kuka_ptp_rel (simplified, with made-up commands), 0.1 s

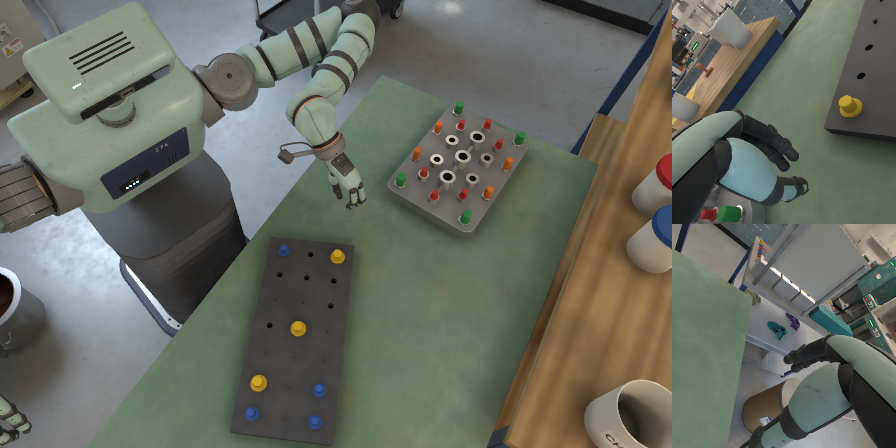R joints 156 95 -93 103 -123 117 -169, 508 -324 335, 0 0 -100, 98 -21 0, 81, tips 13 -10 103, 18 89 104, 3 90 105. L joints 82 100 -47 144 100 -96 109, 460 263 89, -1 1 -100, -99 -14 0, 16, tips 13 -25 105, 20 -54 106, 5 -54 106. Torso joints 100. Base. Camera 845 -125 908, -37 35 -86, 68 74 1

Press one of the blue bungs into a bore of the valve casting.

R: PTP_REL {A1 -0.09, A2 0.00, A3 0.18, A4 -0.02, A5 -0.07, A6 0.11, A7 -0.07}
L: PTP_REL {A1 -6.07, A2 -6.83, A3 8.83, A4 0.04, A5 3.47, A6 -9.62, A7 3.44}
L: GRIP(16.1)
